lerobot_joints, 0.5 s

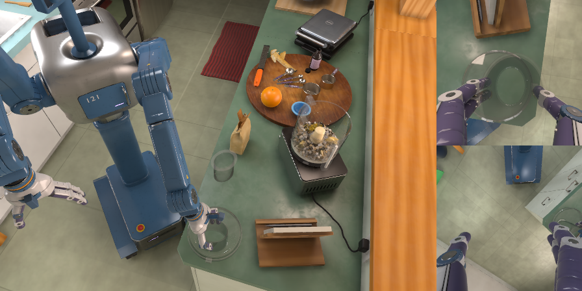R joints 161 0 84 0 -76 -90, 547 -225 381, 0 0 -100, 0 100 0, 126, tips 0 -75 146, 12 74 147, -12 74 147. L joints 120 -18 66 -14 -46 167, 691 141 102, 20 27 -94, 78 -63 -1, 70, tips 0 49 145, 12 -38 147, -12 -38 147. Torso joints 824. Camera 1022 -19 1101, -51 28 -81, 47 88 0
{"right_j1.pos": 161.2, "right_j2.pos": 0.0, "right_j3.pos": 84.2, "right_j4.pos": 0.0, "right_j5.pos": -76.1, "right_j6.pos": -90.0, "right_grip.pos": 100, "right_thumb_x.pos": 0.0, "right_thumb_y.pos": -74.9, "right_thumb_z.pos": 145.6, "right_index_x.pos": 11.5, "right_index_y.pos": 73.6, "right_index_z.pos": 146.7, "right_middle_x.pos": -11.5, "right_middle_y.pos": 73.6, "right_middle_z.pos": 146.7, "left_j1.pos": 120.1, "left_j2.pos": -17.9, "left_j3.pos": 65.8, "left_j4.pos": -14.1, "left_j5.pos": -45.8, "left_j6.pos": 166.7, "left_grip.pos": 56, "left_thumb_x.pos": 0.0, "left_thumb_y.pos": 49.3, "left_thumb_z.pos": 145.4, "left_index_x.pos": 11.5, "left_index_y.pos": -37.7, "left_index_z.pos": 146.7, "left_middle_x.pos": -11.5, "left_middle_y.pos": -38.3, "left_middle_z.pos": 146.7, "t1.pos": 824.3}

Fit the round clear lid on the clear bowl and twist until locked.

{"right_j1.pos": 161.4, "right_j2.pos": 0.0, "right_j3.pos": 84.4, "right_j4.pos": 0.0, "right_j5.pos": -76.0, "right_j6.pos": -90.0, "right_grip.pos": 100, "right_thumb_x.pos": 0.0, "right_thumb_y.pos": -74.9, "right_thumb_z.pos": 145.6, "right_index_x.pos": 11.5, "right_index_y.pos": 73.6, "right_index_z.pos": 146.8, "right_middle_x.pos": -11.5, "right_middle_y.pos": 73.6, "right_middle_z.pos": 146.8, "left_j1.pos": 121.9, "left_j2.pos": -17.9, "left_j3.pos": 66.8, "left_j4.pos": -13.2, "left_j5.pos": -46.1, "left_j6.pos": 165.8, "left_grip.pos": 44, "left_thumb_x.pos": 0.0, "left_thumb_y.pos": 14.3, "left_thumb_z.pos": 138.7, "left_index_x.pos": 11.5, "left_index_y.pos": -9.8, "left_index_z.pos": 139.8, "left_middle_x.pos": -11.5, "left_middle_y.pos": -9.3, "left_middle_z.pos": 139.7, "t1.pos": 824.4}
